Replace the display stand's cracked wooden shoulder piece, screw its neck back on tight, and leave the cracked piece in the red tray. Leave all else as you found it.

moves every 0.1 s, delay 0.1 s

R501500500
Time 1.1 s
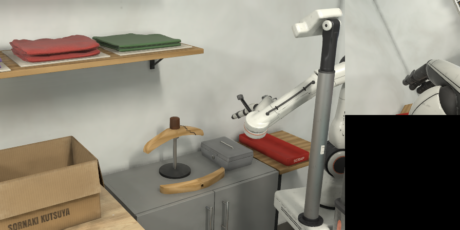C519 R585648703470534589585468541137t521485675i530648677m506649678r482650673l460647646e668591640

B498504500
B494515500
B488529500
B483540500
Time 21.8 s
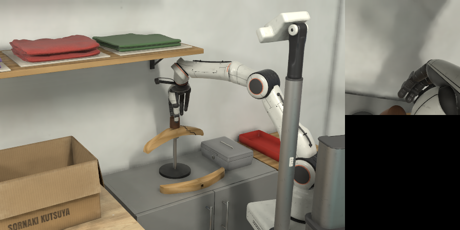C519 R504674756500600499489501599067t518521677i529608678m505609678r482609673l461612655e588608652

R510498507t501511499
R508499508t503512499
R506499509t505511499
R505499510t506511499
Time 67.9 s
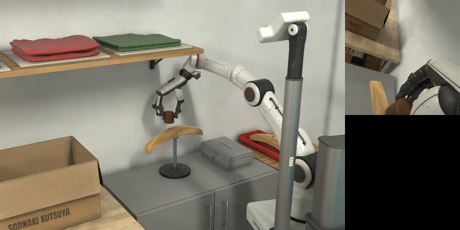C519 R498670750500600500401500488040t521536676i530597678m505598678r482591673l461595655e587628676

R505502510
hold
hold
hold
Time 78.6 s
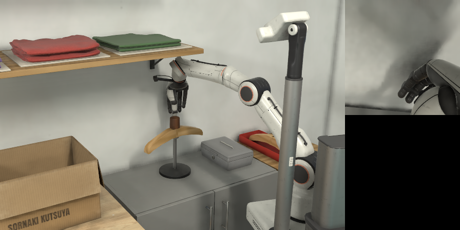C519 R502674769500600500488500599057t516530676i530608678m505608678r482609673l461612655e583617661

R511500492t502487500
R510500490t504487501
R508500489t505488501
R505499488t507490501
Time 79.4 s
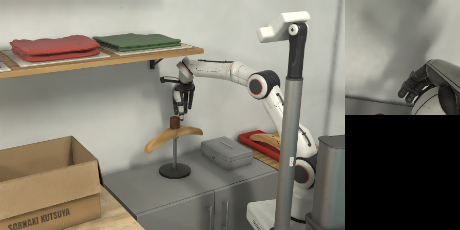C519 R509674764500600500487500599070t518517676i530608678m505608678r482609673l461612655e589610656

Rt508503501
Rt507504501
Rt507505500
R499500498t508506500
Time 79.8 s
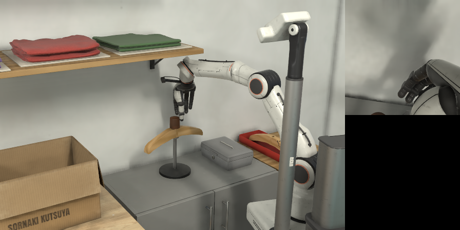C519 R509674764500600500487500599069t520518677i530608678m505608678r482609673l461612655e589610656

R498500494t508507500
R496499489t508508500
R495499487
R495500487t508504499
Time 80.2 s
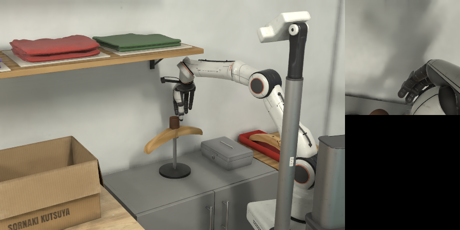C519 R509674761500600500487500599061t521526677i530608678m505608678r482609673l461612655e589609654

R494500488t508501500
R493500489
R492500490t508500500
R491499492t508502500
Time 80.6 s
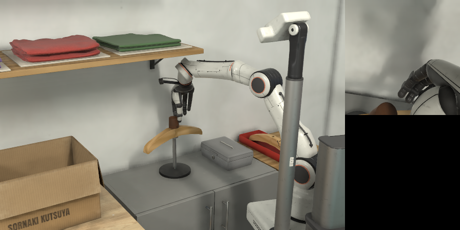C519 R506674757500600500487500599065t522522677i530608678m505608678r482609673l461612655e589608652

R490499494
R490499497t505508499
R490499499t502509499
R491499500t500509499
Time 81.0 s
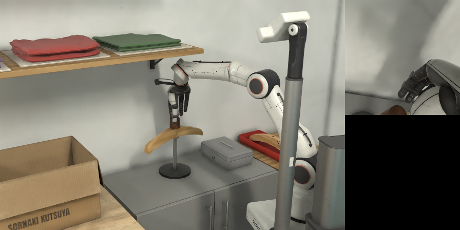C519 R501674755500600500488500599066t527521677i530608678m505608678r482609673l461612655e586609652

R492499502t498508499
R492499504t497508499
R492499506t496508499
R494499507t496507500
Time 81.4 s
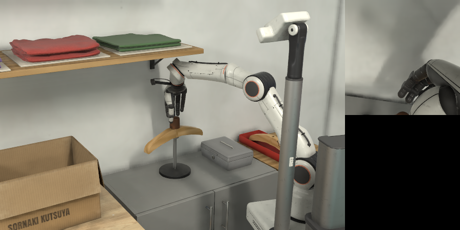C519 R497674756500600500488501599063t526524676i530608678m505608678r482609673l461612655e583613655

R496498508t496507500
R497499509t495506500
R499499510t494505499
R501499511t493504499
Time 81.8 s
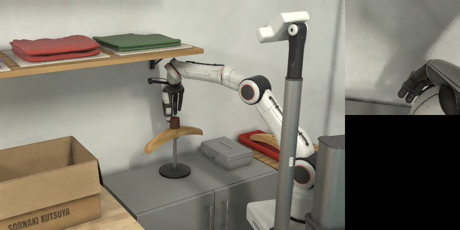C519 R495674760500600499488501599060t525527677i530608678m505608678r482609673l461612655e580617658

R502499511t493503499
R504499511t492501499
R506499511t492500500
R508499510t492498500
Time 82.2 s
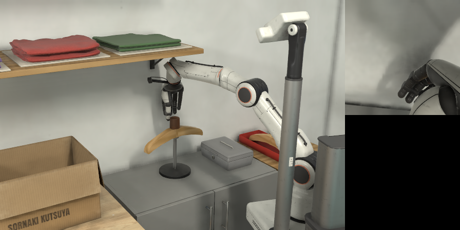C519 R495674765500600500489500599057t524530676i530608678m505608678r482609673l461612655e579620661

R510499509t491496500
R511499507t491494500
R513499505t492492500
R513499502t493490500
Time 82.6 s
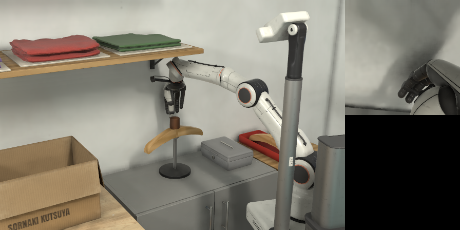C519 R499674769500600500489500599055t519532676i530608678m505608678r482609673l461612655e580620662

R513499499t496488501
R513500497t498488501
R512500494t500487501
R511500492t502487501
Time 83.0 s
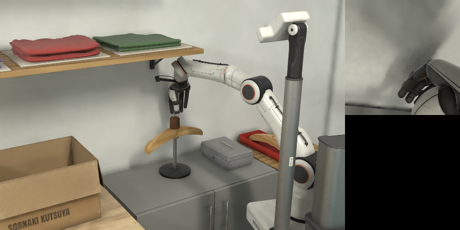C519 R504674769500600500488500599058t515528676i530608678m505608678r482609673l461612655e584616661

R509500490t503487501
R508500489t505488501
R506500488t507490501
R504500488t509493500
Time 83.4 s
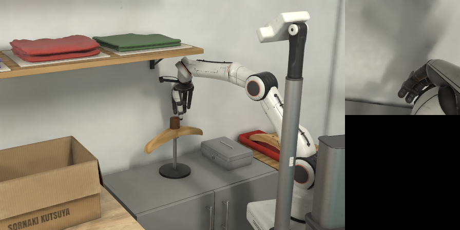C519 R508674766500600500487500599067t515520677i530608678m505608678r482609673l461612655e587611657

R502500487t509496500
R501499487t510498500
R499499488t510501501
R497499488t509504501
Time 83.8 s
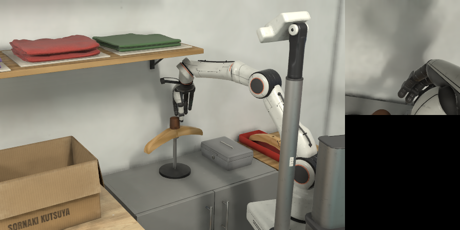C519 R508675761500600500487500599071t520516676i530608678m505608678r482609673l461612655e589608654

R495499489t508506500
R494499490t507507500
R493499491t506509500
R492499493t506509500
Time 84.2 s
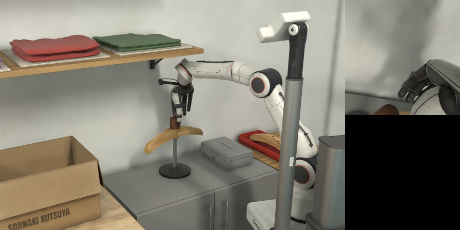C519 R506675757500600500487500599069t523518677i530608678m505608678r482609673l461612655e589608652

R491499495t504510500
R491499496t503510499
R491499498t502511499
R491498501t501511499
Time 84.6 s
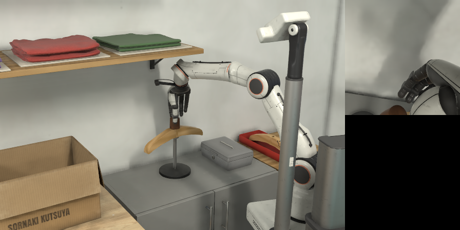C519 R502675755500600500488500599066t525521677i530608678m505608678r482609673l461612655e586609652

R491498503t500510499
R492499504t499510499
R493499506t498510499
R494499507t496509499
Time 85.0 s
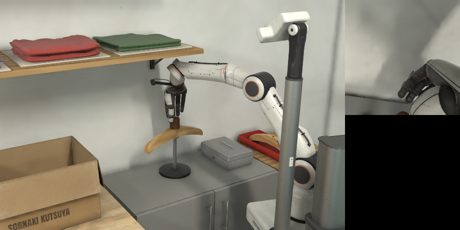C519 R497675756500600499488501599062t526525677i530608678m505608678r482609673l461612655e583612655

R495499509
R497499510t494507499
R499498510t494505499
R501498510t493503499
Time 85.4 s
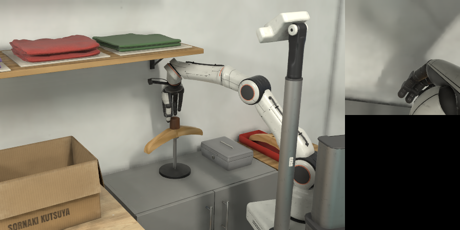C519 R495675760500600499488501599057t525530676i530608678m505608678r482609673l461612655e580617658

R503499511t493501499
R503499510t493499500
R502499507t492497500
R500499504t492497500
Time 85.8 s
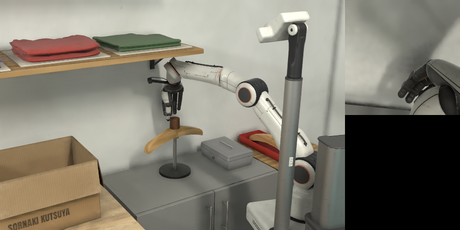C519 R494675764500600500489500599058t523529676i530608678m505608678r482609673l461612655e578620661

Rt492496500
hold
Rt494496500
Rt494496500
R504499500t494495500
R507498502
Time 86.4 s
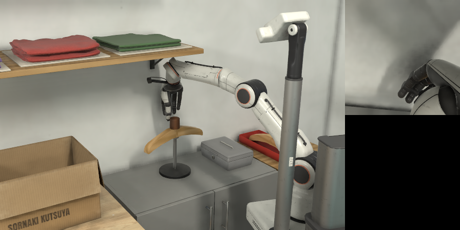C519 R494675765500600500489500599060t521527676i530608678m505608678r482609673l461612655e578621661

R510498505t494494500
R512498507
R512499507
R512500505t492495500
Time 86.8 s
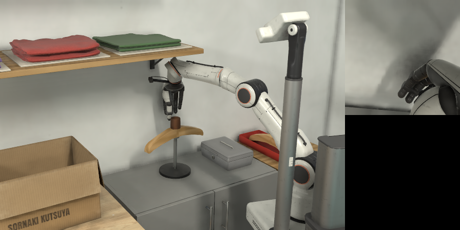C519 R497674767500600500489500599061t522526677i530608678m505608678r482609673l461612655e579620662

R512500503
R513500501t493493500
R513500499t494491500
R512500496t495490500
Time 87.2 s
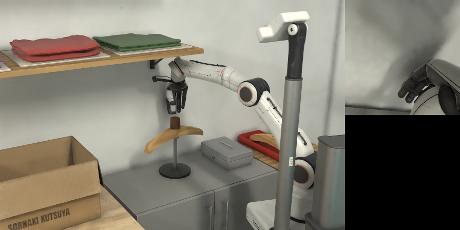C519 R501674769500600500489500599058t520529676i530608678m505608678r482609673l461612655e582618662

R512501495t495489500
R510501500t495488500
R508502504500497500500t496487500
R504501501500485500500
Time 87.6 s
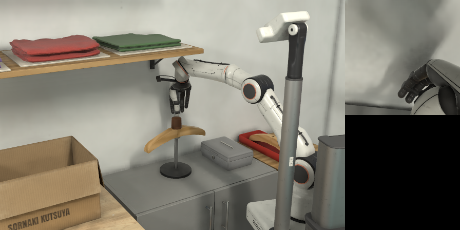C519 R505674770500600500488500599061t515526676i530608678m505608678r482609673l461612655e584616661

R500499494500473500500t502491501
R499498491500468501500t504496501
R499498488500467502500t504502500
R499498486500468502500t504508500
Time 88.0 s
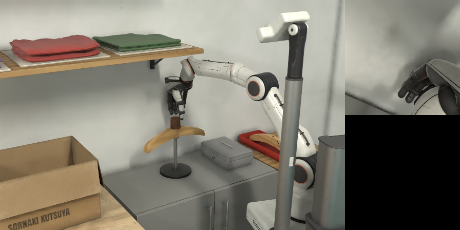C519 R505675768501600500450501587072t518515677i530608678m505608678r482609673l461612655e590612661

R499498484499468502500t503509500
R499498482499468502500
R499498481499468502500
R499500479498467502500
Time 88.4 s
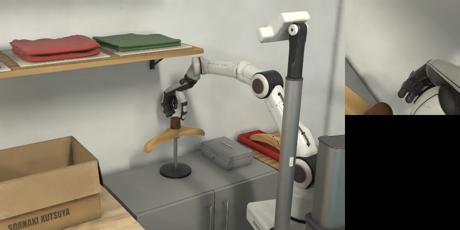C519 R503675761501600501415500553063t521524677i530608678m505608678r482609673l461612655e593612662

R499504476498465501500
R500505477498467501500
R501506484498480501500
R503506492498494501500
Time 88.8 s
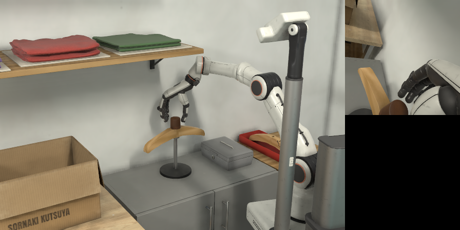C519 R503677752500600501400500508063t521524677i530608678m505608678r482609673l461612655e592616667

R503504496
hold
hold
hold
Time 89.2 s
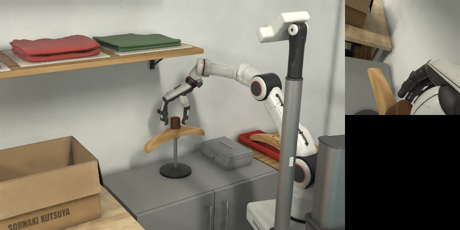C519 R503679751500600500400500506063t521524677i530608678m505608678r482609673l461612655e593616667

R503499500500501500500t500503499i500497500m500496499r500496500l500499500
R504499501500503500500t500509499i500492500m500490499r500491500l500493500
R504499501500504500500t500512500i500489500m500487500r500488500l500490500
R502499500500503500500t500510500i500489500m500490500r500489500l500490500
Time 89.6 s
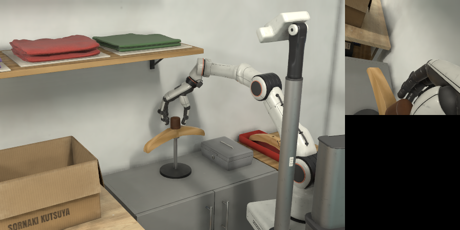C519 R504679751500600499400500509051t521530676i530602678m505602678r482603673l461608655e593615666

R501499499501502500500t500503500i500496500r500494500l500497500
R501499499500502500500t500504499m501498499r500496500l500494500
R502500499500507500500t502519495i500492498m501495498
R502500499500514500500t504532491i499485496m501491497
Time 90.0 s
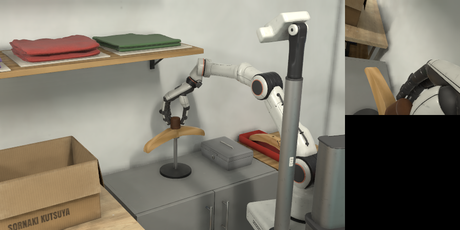C519 R504679751500600499401500513043t521534676i530597678m506597678r482594673l461599656e594613665

R501500498501521500500t504535489i499483495m500490496
R500500499501527500500t505535489i499480495m500487496r500499500l500498500
R500500499501527499500r500498500l500497500
R500500499501525499500t506534490i499481495
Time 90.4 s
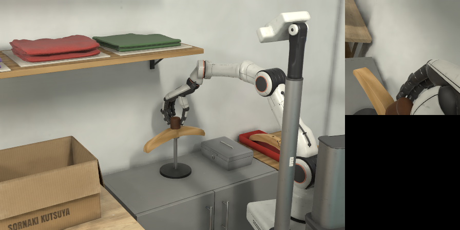C519 R504679751500600499411500545040t519536676i530597678m505598678r482593673l461596655e596607656

R500501500501524499500t508532490i498483495
R501501500501522499500t510530492i498485496
R501501500501518499500t511527493i498487497m501488497
R502501501501513499500t510525494i498488497
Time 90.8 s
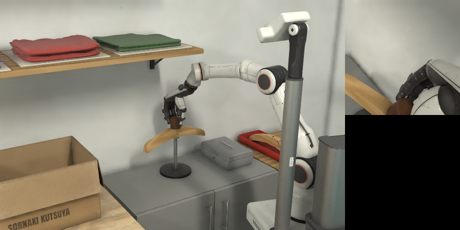C519 R503679751499600499430500572039t518536676i531595678m505598678r482591673l461594656e596604651

R503501501501507499500t509524494i498490497
Rt509522495m500489497
Rt507521495i498491498
Rt501519495
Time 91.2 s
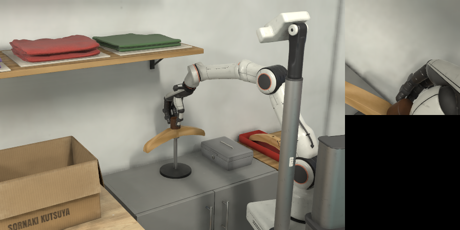C519 R502679751499600500436500577038t525537676i530594677m505598679r482591673l461594656e595604651

R504501501500502499500
R504501501500506499500t500519495
R504501501500511499500
R504501501500517499500
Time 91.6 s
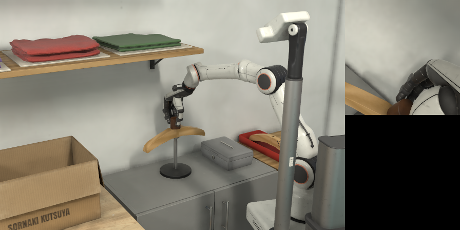C519 R502679751499600500440500580038t523537676i530594678m505599679r482591673l461594656e595604650

R504501502500522499500
R503501501500524499500t502517496i499492498m501487496
R503501499500525498500
R503502498500525498500t499513496m501485495
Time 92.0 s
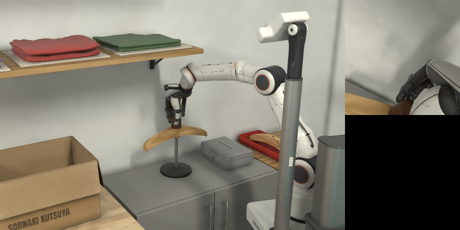C519 R502679752499600500468499595034t524541675i530593677m506601679r482591673l461594656e591605649

R503502498500523499500t498511497r500497499
R504502498499519499500t498509498i500496499m500487497r501495499
R503502497499514498500t498509498i500499500m500484496r501495498
Rt497508498m500485496
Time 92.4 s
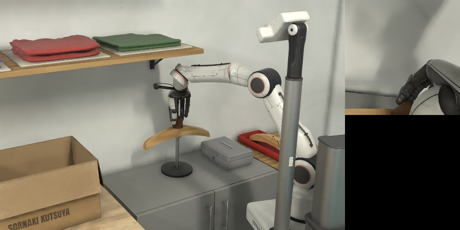C519 R502678752499600501498499600029t525544675i529588676m506599678r482592673l461594656e586608650

R503503497499503499500t497506498i500499499m500490497r501496499
R503503497t496505498i500500499
Rt495503499i500501500m500491498
Rt496505499i500501500m500487496
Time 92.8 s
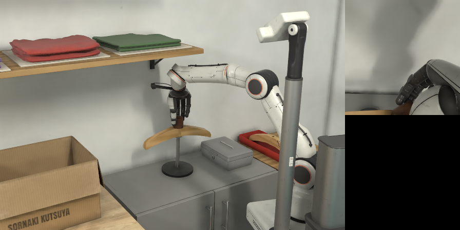C519 R502678752500600501501499600029t525544675i529588676m506599678r482592673l461594656e586609650

Rt497504499m500490497r500497499
R501503499t499502500i500499500m500497499r500499500
R499502502t500499500i500500499m500501500r500501500l500501500
R499502503i500501500m500501500r500501500l500502500
